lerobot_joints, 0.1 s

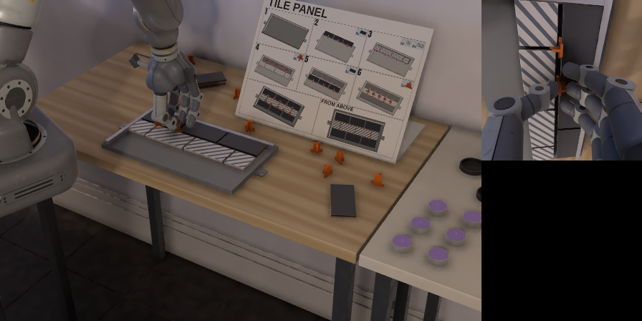R joints -16 26 1 127 -5 23 -11, 491 132 50, 11 4 -99, 93 36 12, 9, tips 0 -16 175, 30 9 176, 0 16 178, -30 10 177. Torso joints 745. Base. Camera -239 -1129 906, 49 67 -56, 80 -60 -2
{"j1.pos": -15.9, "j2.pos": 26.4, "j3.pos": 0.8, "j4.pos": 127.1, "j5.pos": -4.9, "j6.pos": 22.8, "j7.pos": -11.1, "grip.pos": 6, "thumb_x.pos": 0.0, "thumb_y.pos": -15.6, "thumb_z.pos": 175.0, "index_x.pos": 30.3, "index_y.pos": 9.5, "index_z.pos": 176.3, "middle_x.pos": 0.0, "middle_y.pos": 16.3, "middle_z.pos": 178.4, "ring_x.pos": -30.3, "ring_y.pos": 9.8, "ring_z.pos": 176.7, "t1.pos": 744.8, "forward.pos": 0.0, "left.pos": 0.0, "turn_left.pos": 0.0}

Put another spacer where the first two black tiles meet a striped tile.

{"j1.pos": -15.8, "j2.pos": 26.8, "j3.pos": 0.8, "j4.pos": 127.1, "j5.pos": -4.8, "j6.pos": 22.4, "j7.pos": -11.1, "grip.pos": 0, "thumb_x.pos": 0.0, "thumb_y.pos": -11.4, "thumb_z.pos": 173.7, "index_x.pos": 30.3, "index_y.pos": 10.0, "index_z.pos": 176.2, "middle_x.pos": 0.0, "middle_y.pos": 10.3, "middle_z.pos": 176.1, "ring_x.pos": -30.3, "ring_y.pos": 10.0, "ring_z.pos": 176.4, "t1.pos": 744.8, "forward.pos": 0.2, "left.pos": 0.0, "turn_left.pos": 0.0}
